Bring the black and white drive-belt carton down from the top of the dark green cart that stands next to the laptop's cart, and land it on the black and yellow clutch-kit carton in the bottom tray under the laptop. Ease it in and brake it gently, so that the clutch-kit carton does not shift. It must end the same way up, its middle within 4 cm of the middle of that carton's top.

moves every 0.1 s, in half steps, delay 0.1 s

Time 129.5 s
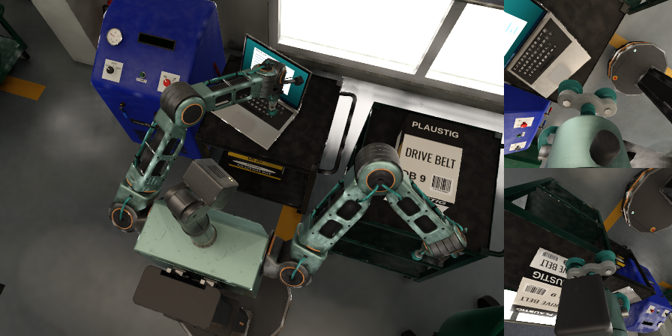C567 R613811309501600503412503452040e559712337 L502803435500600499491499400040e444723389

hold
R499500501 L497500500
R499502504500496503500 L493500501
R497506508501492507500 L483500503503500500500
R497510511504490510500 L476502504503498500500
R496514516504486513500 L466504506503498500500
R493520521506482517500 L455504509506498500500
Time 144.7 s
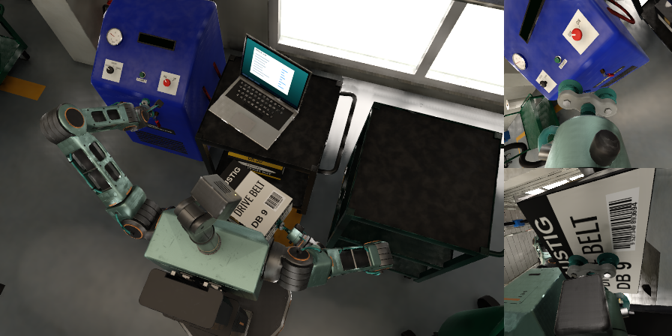C567 R506900356422481560485598512000e588852314 L380845462497572570525568431040e356743388

R497542500e499546499 L497544500e499542499
R497542500e499546499 L500544500e500544500
R497542500e497546500 L500544500e500544500
R499542501e497546500 L500546500e499544501
R499540501e499544499 L499542499e500542500
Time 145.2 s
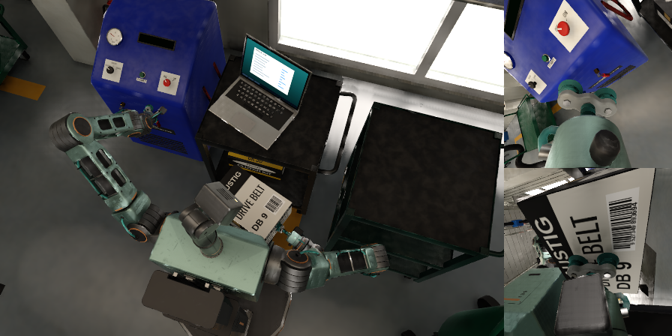C567 R506913356422481560485598512000e588865314 L380857462497572570525568431040e356755388

R497540500e499544499 L499542499e500542500
R497538500e500542500 L500540500e500542500
R497538500e500544500 L500542500e500542500
R499540501e499544499 L500544500e500544500
R500542500e499546499 L499544499e499544501
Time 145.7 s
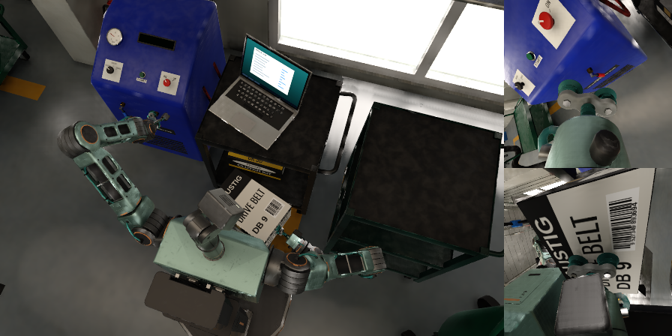C567 R506925356422481560485598512000e588876314 L380869462497572570525568431040e356767387

R500542500e499544499 L499544499e499542501
R497540500e497544500 L500542500e500542500
R497538500e500544500 L500542500e500542500
R497540500e499544499 L499544501e500544500
R499540501e499546499 L499544499e500544500
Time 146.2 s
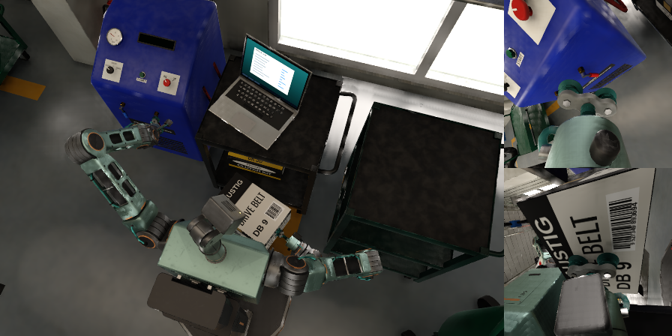C567 R506937356422481560485598512000e588888314 L380881462497572570525568431040e356779387

R499542501e497546500 L499544499e500544500
R499542501e497546500 L500544500e499544501
R497540500e499544499 L500542500e500542500
R497540500e499544499 L500542500e500542500
R499538499e500542500 L500540500e499542499
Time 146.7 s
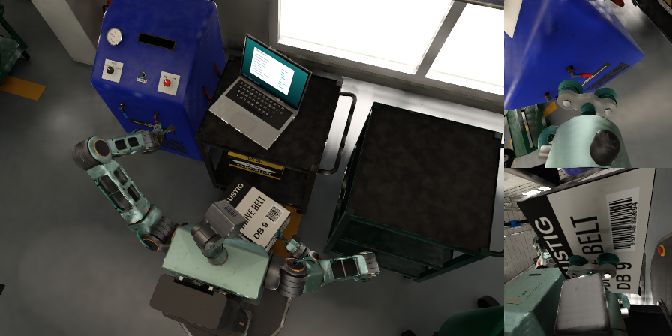C567 R506949356422481560485598512000e588900314 L380893462497572570525568431040e356791388

R500532500e503538500 L500536500e500538494
R499524501e504532499 L499528499e501532493
R499516501e501524499 L499520499e500522494
R499510501 L500512500e500512500
R497504500 Le500504503
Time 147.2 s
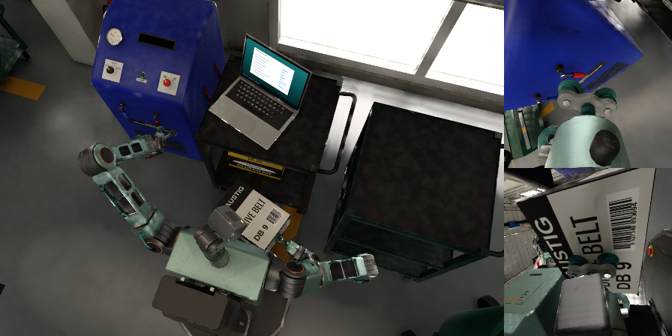C567 R506957356422481560485598512000e589909314 L380901462497572570525568431040e356800386

hold
hold
hold
R499498504504502507500
R494498508504504507500
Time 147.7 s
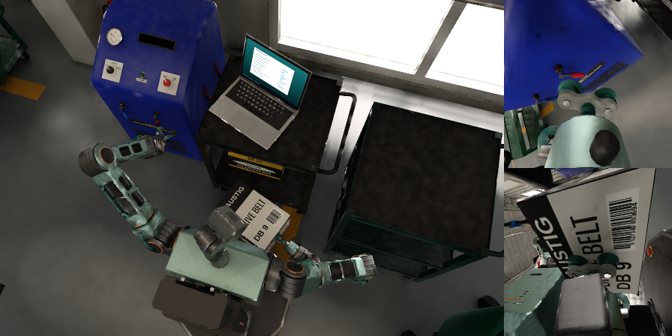C567 R506958356423480560484598512000e588911314 L380902462497572570525568431040e356801386

R490500516506506506500
R486500523506510506500
R482502530504514507500
R477504537506518508500
R473506550507520507500
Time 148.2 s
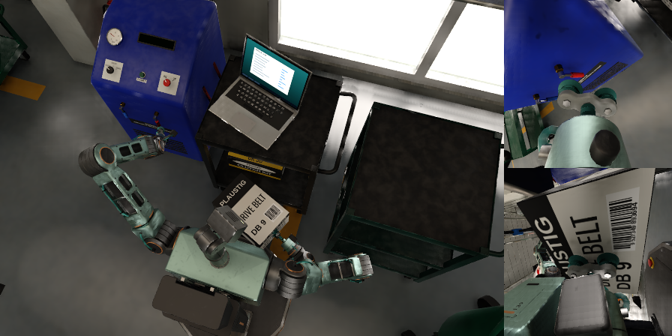C567 R503959361428481567486598513000e585914315 L380902462497572570525568431040e356801387

R470506558504524507500
R468506566504528507500e456546507
R466506576507530507500e448552501
R466506585507532507500e432556509
R466504591507534507500e424556506
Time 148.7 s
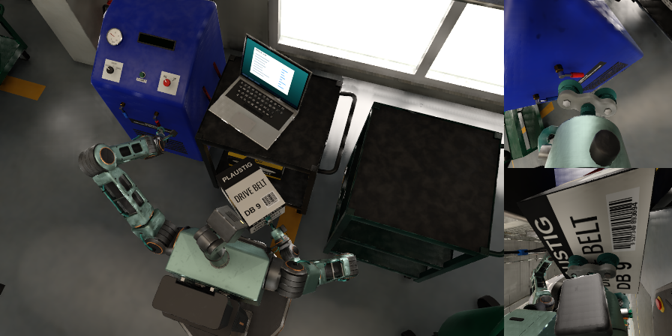C567 R494962380450481584489598516000e574926318 L380902462497572570525568431040e356801386

R469502596506534506500e421552511
R475502599507534504500e417542524
R479498598507530504500e419532535
R483494593508526503500e424522540
R490492589508522503500e431512538
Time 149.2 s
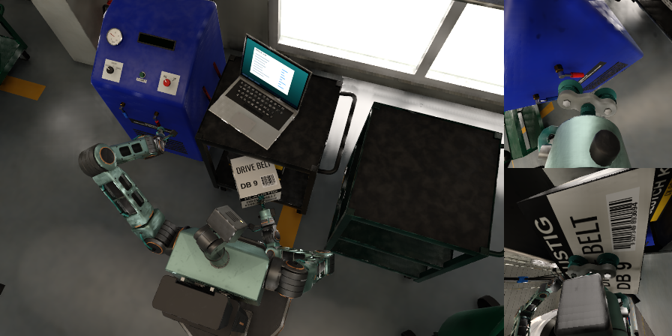C567 R487964404476482595493598517000e553939324 L380902462497572570525568431040e356801386

R494490585508520503500e435506537
R497490579508516503500e442502535
R500490574510512501500e449498534
R503490568510510501500e456494533
R503492562507508501500e460490531
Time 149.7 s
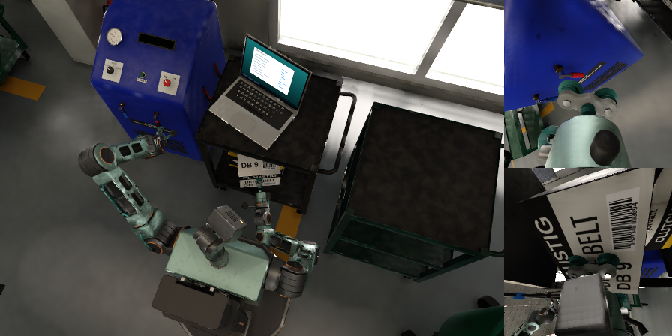C567 R486962429494481598496598519000e538940334 L380902462497572570525568431040e356801386

R503492554507506501500e466486531
R504492547e469486528
R501494541e470490521
R501496535e472492514
R500500528508502500500e469494511
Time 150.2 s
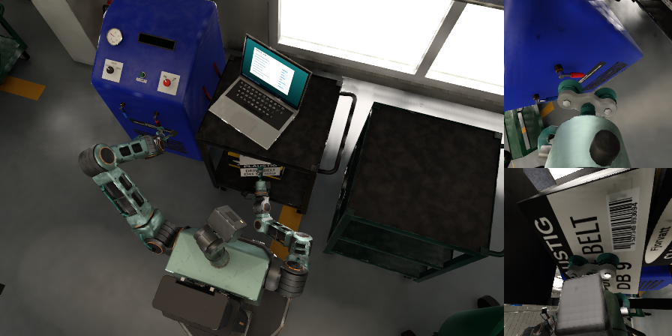C567 R487962442497482598496598518000e530938342 L380902462497572570525568431040e356801386

R501506524e469494509
R501510516e469496503
R501514507506502500500e470498499
R500518503e470500493
R500520500503500500500e476500493
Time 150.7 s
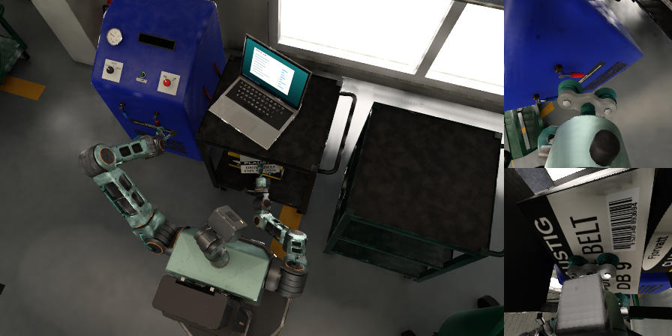C567 R487965447498481598497598519000e524938345 L380902462497572570525568431040e356801386

R500518500496500501500e496498493
R500516500489502503500e514496494 L500500500
R500514503486502503500e527494496
R501514501486500506500e528494494
R503514503484500507500e528494494
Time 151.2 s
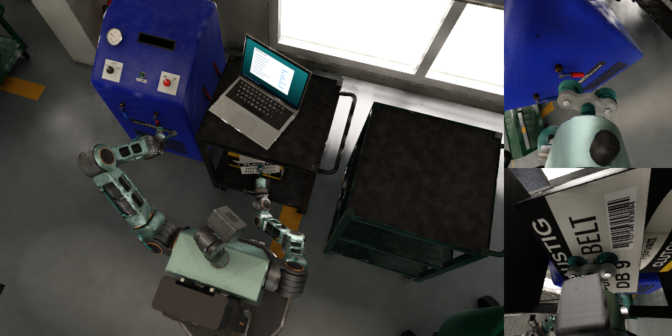C567 R487968447497486599500599514000e523938345 L380902461497572570525568431040e356801386

R503514503484500507500e527494493
R503516503486500506500e523496494
R503516500489500506500e517496494
R503516500490500507500e513498496
R503516500492500506500e510500496
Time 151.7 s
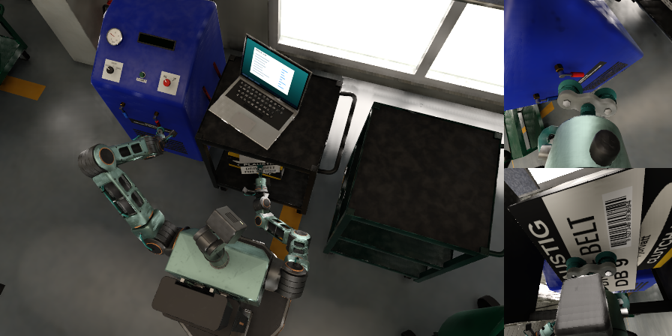C567 R487968447497495600500600505000e528937345 L380902461497572570525568431040e356801386

Re506500497
hold
hold
hold
R503518500490502501530
hold
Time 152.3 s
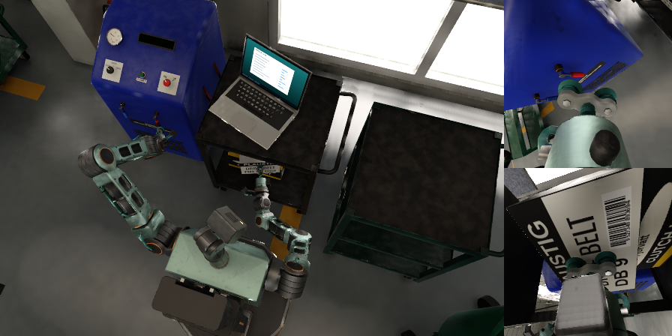C567 R487968447497496600500600504000e529936345 L380902461497572570525568431040e356801386

hold
R503510503
hold
hold
R500500497
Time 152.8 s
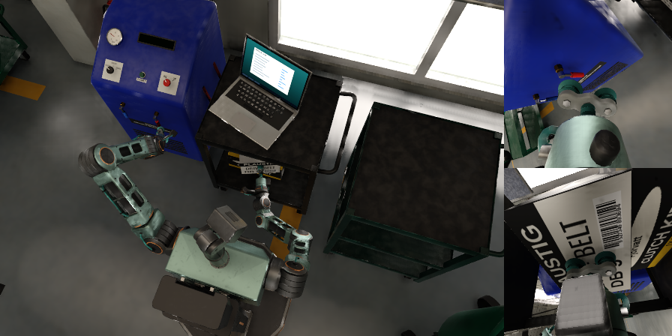C567 R487971447498500600500600500040e530936345 L380902462497572570525568431040e356801386

R500500492
R500498480
R501496467e518508479
R500494455499500499500e525510472
R497490443496502499500e531510469
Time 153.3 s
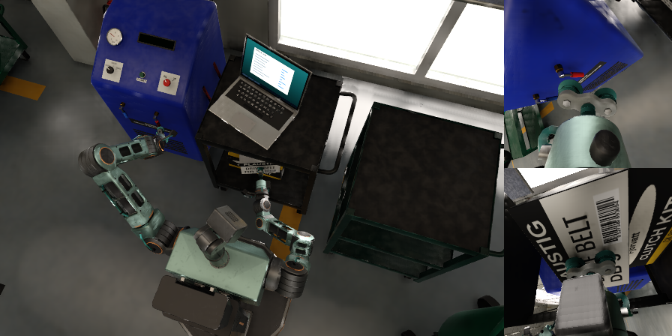C567 R487970443498500600500600500040e533937342 L380902462497572570525568431040e356801386

R493484434492506500500
R490476428486508500500
R487474428484508501500
R489476432484508501500
R490478442486508500500e497514472
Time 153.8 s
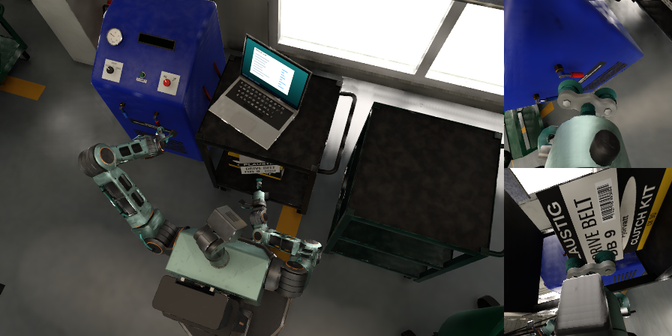C567 R485966426502509600500600491040e540940334 L380902462497572570525568431040e356801386

R490482453489508500500e489516469
R493488467492506500500e486516469
R496494479e487514473
R499496487e493510482
R499498496500502500500 L500500500
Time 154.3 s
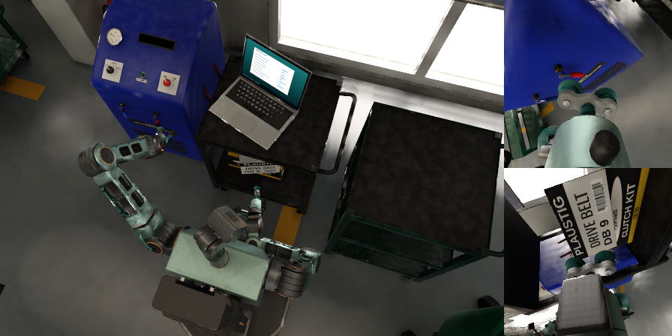C567 R483961413507521598499598479040e539943326 L380902462497572570525568431040e356801387

R500500500
R500500500500500500500
hold
hold
hold
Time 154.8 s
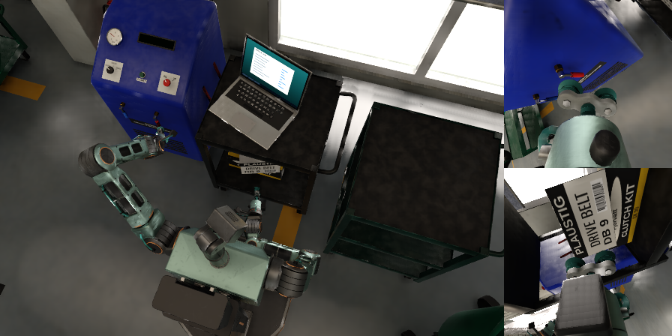C567 R483961412508521598498598479040e538944325 L380902462497572570525568431040e356801386

hold
hold
hold
hold
hold
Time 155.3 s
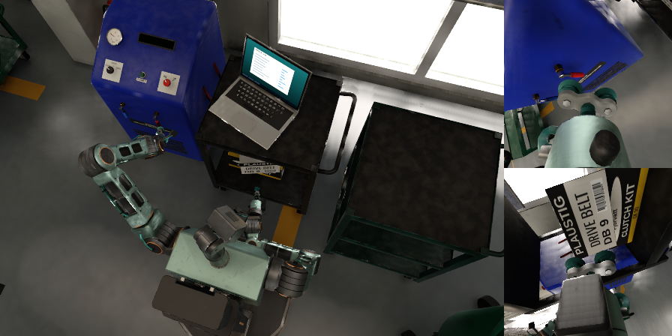C567 R483961412508521598498598479040e538944325 L380902462497572570525568431040e356801386

hold
hold
hold
hold
hold
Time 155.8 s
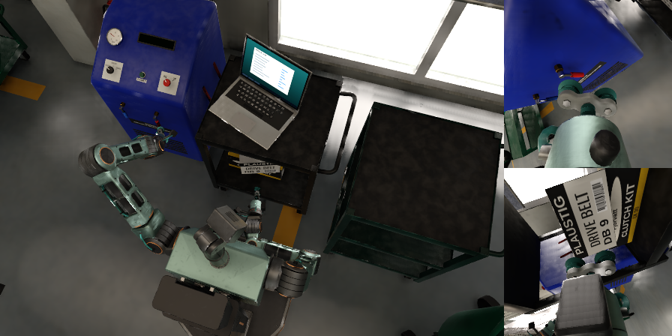C567 R483961412508521598498598479040e538944325 L380902462497572570525568431040e356801386

done
